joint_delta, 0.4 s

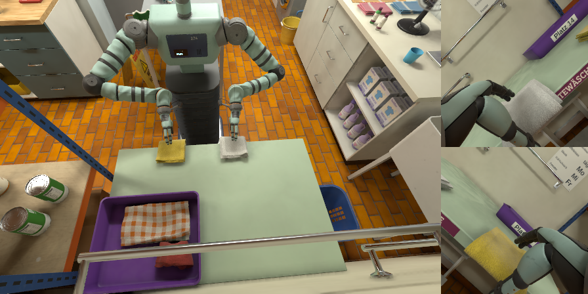R joints 68 53 -91 129 27 -102 141, 464 -114 878, 44 7 -90, 90 0 44, 81, tips 13 -10 103, 18 88 104, 3 89 105. L joints 22 54 -41 131 15 -78 94, 464 194 876, 43 -7 -90, -90 1 -43, 81, tips 13 10 104, 17 -88 105, 4 -89 105. Torso joints 241. Base. Camera 1023 79 1716, -50 5 -86, 8 100 1

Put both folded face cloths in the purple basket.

R421470446446247462579500t500500500i500500501m500500500 L410475473441130674601500t500500500i500500500m500500500
